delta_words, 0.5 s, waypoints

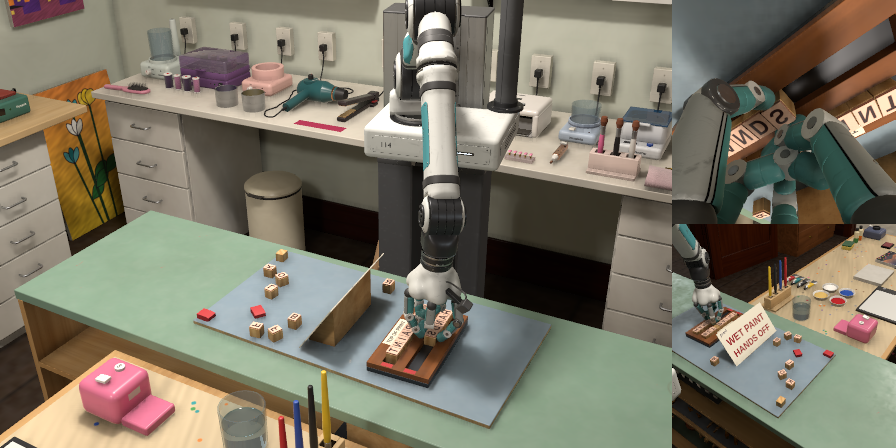R 148 879 1233, -8 100 2, -89 -8 45, 18, tips 0 -26 148, -14 4 118, 7 10 148, -7 10 148, 20 7 91. Base. Camera 927, -2 46 89, 100 4 0

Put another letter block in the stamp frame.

R away 1 tipaway 0 open 9t500492500i497501496m502502500r497503500l500500502 B500501500
